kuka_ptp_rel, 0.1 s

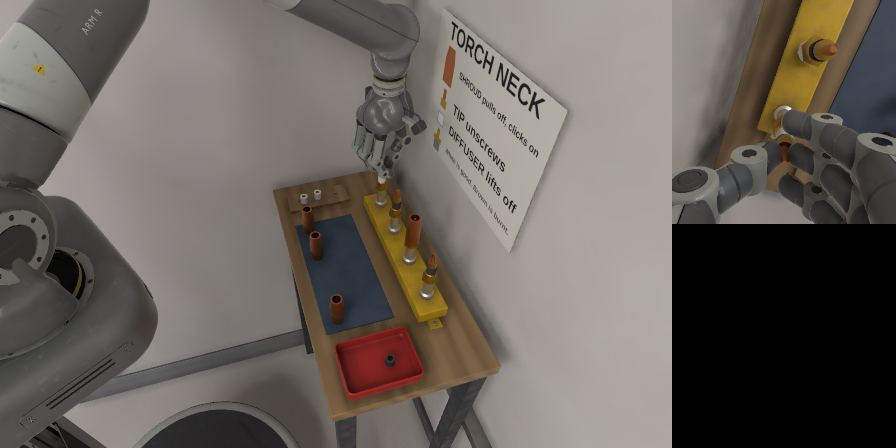R joints -30 63 -46 79 29 69 147, 710 25 1018, 0 0 -100, -98 21 0, 3, tips 0 -13 176, 30 7 176, 0 13 179, -30 6 176. Torso joints 939. Base. Camera 126 -442 1611, 47 50 -73, 71 -71 -3

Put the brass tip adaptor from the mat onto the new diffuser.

PTP_REL {A1 -0.01, A2 -0.01, A3 -0.02, A4 0.03, A5 0.02, A6 -0.02, A7 0.07}
GRIP(0.0)
SET_middle({middle_x 0.0, middle_y 1.8, middle_z 0.7})
